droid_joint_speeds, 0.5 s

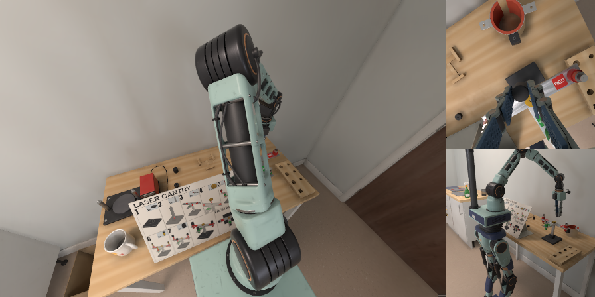R joints -3 36 -48 106 40 49 -50, 455 -272 237, 12 -2 -99, -26 -97 -1, 27. Torso joints 447. Base. Camera -5 105 785, 65 -27 -71, -38 -93 0

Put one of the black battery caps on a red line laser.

[0.51, 0.14, 0.04, -0.29, 0.04, 0.19, -0.36, 1.00, 0.000, 0.000, 0.000, 0.000]
